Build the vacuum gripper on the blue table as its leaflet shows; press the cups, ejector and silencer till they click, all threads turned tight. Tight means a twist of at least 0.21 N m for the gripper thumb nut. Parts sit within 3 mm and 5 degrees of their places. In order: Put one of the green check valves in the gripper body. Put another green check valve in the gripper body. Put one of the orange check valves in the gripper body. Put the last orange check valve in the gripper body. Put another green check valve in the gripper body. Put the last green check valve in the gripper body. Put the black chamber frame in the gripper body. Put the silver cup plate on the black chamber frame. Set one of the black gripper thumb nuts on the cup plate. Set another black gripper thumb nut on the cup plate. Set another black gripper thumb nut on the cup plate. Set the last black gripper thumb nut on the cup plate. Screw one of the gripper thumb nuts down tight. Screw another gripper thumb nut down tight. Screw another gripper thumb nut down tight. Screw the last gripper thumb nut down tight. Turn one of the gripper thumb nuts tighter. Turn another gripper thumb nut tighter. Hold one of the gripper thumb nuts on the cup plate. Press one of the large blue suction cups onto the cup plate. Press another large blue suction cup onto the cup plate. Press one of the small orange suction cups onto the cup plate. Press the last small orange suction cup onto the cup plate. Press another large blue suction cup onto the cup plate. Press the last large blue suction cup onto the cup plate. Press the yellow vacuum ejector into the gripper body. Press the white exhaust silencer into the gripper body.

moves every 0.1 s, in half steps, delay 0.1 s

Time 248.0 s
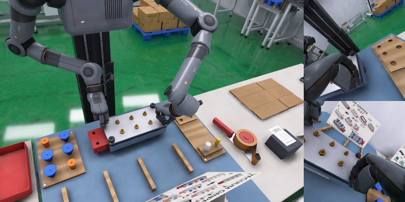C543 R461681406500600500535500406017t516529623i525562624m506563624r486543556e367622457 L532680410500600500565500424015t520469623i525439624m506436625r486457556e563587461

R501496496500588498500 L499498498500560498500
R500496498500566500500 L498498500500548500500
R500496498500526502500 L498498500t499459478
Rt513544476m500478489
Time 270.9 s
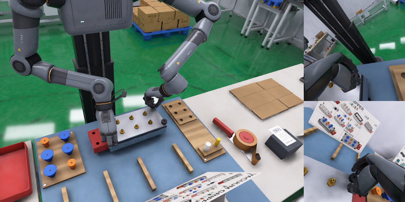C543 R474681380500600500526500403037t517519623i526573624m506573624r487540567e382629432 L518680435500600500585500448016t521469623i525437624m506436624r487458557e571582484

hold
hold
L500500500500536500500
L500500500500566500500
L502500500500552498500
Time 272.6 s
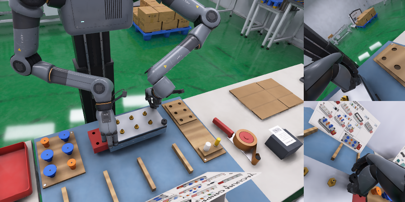C543 R474681380500600500526500403037t517519623i526573624m506573624r487540567e382629432 L519680436500600500533500405014t519469623i525441623m506435625r486457557e567585470

hold
Lt496460479m500525487
Li499509496m500527485
Lt501462480i500503499m500528484
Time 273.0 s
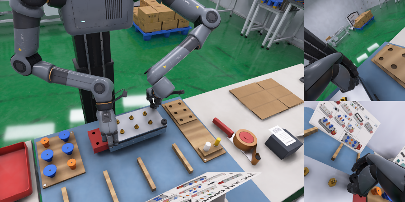C543 R475681380500600500526500403037t517519623i526573624m506573624r487540567e382629432 L521680436501600500532500405008t514467622i524451619m506433625r486457557e567585470

Li500498501m500530483
hold
hold
Lt501472487m500524488
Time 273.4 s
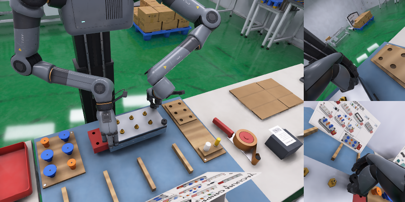C543 R474681380500600500526500403037t517519623i526573624m506573624r487540567e382629432 L521680435501600501531500405007t514466622i524452619m506432625r486457557e567585470

Lt500490497m500509497
Lt500501500m500500501
Lt499501500i500499500m500499500
Lt499501500i500497501m500499500
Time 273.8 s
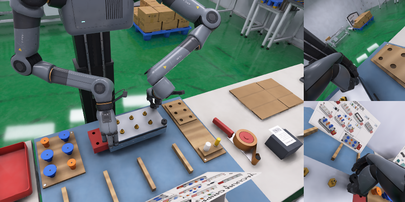C543 R474681380500600500526500403037t517519623i526573624m506573624r487540567e382629432 L521680435501600500531500405010t515468622i524452619m506431626r486457557e567585470

Lt499501499m500498499
Lt499506500i501489502m500495499r500501501
Lt500513501i502477505m500491499r500501505
Lt502513501i503471505m500494499r500503507
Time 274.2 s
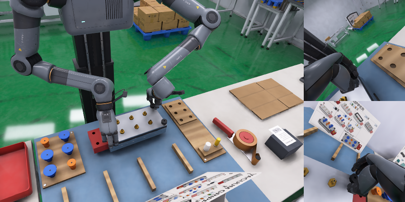C543 R474681380500600500526500403037t517519623i526573624m506573624r487540567e382629432 L521680435501600500531500405021t514473622i524446620m506426625r487458558e567585470

Lt502507502i503469505m500499500r500502507
Lt502502501i501486501m500503500r500501505
R502500500 Li500501500m500504500r500500503
L504502501i499508500r500500502
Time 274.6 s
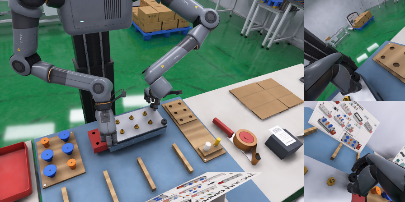C543 R473681380500600500526500403037t517519623i526573624m506573624r487540567e382629432 L518680435501600500531500405042t517481624i527419624m506425625r487460565e567585469

hold
hold
hold
hold
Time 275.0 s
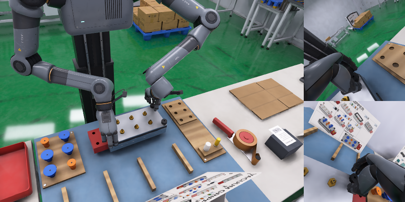C543 R474681380500600500526500403037t517519623i526573624m506573624r487540567e382629432 L519680435500600500531500405037t517481624i526426625m506426624r487460566e567585470

hold
R500484500 L500482500
R498468500 L502464499500498500500
R490462498500492500500 L517458490500484500500
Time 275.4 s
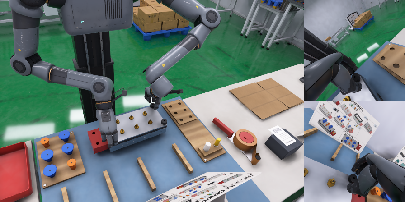C543 R474677380500600500526500403037t517519623i526573624m506573624r487540567e382629432 L519676435500600500532500405037t517480624i526426625m506426624r487460566e568583470

R478466497500482500500t500497500i500504500m500504500 L536460480500466500500t500498500i500502500m500503500
R453478491500460500500t500491500i501510500m500510500e419464469 L561474467500442500500t500496500m500502500
R429490488500436500500t500490500i501511500m500511500e380432452 L583488453500422500500t501481496i499509499m500508498r500500498
R411498485500418500500e365396438 L593496446500410500500t500499500i500501500m500501500r500500501
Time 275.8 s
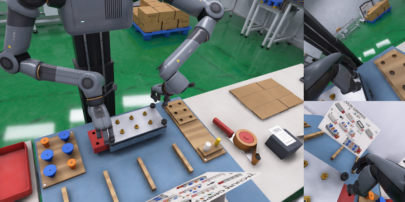C543 R465672378500600500553500415052t517513623i527582624m506582624r487540567e366621426 L531671429501600500566500425029t517475623i526429624m506429624r487460566e571577477

R403502484500410500500e372360423 L595500444500408500500t501487497i499507499m500508498r500500499
R399506485502408500500 L597500446500408502500t500507501i500498500m500498501r500500501
R403510486502412500500 L596500450498410501500t500505501
R424512484502434499500 L577502460498428500500
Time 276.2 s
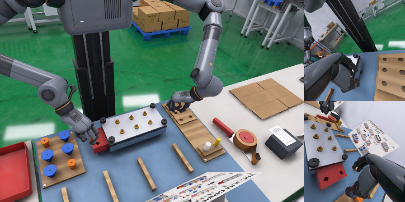C543 R444674375499600500594500466059t517509623i527585624m506585624r487540567e344588408 L551670417500600501599500484024t517473623i525432624m506432624r487460566e573575483

R446512485502454499500 L558502472500448500500i500498501
R455516492502462500500 L544500477500458500500e501496502
R455516492500464500500 L540500478498460500500e503492503
R457522490500466500500 L550500471498452500500
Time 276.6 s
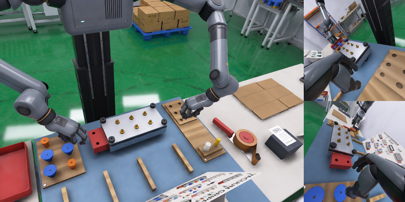C543 R434676373500600500600500497059t517509623i527585624m506585624r487540567e347570395 L562670411500600501598500520030t517476624i526430625m506430624r487460567e573574484

R463538489500472502500 L573502459500430500500
R477542493501480502500 L592504449500414500500
R492532500502488500500 L599506447498408500500
R498516501 L594512448498408500500e498500491
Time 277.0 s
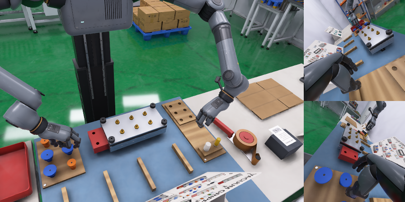C543 R429684372501600500599499513059t517509623i527585624m506585624r487540567e352568389 L581671401499600501570500571030t517476624i526430625m506430624r487460567e573576484

L587518450499414498500e497502477
R498502500 L571526459499430498500e497508470
L545532474499454498500e496516474
L522528487499478498500
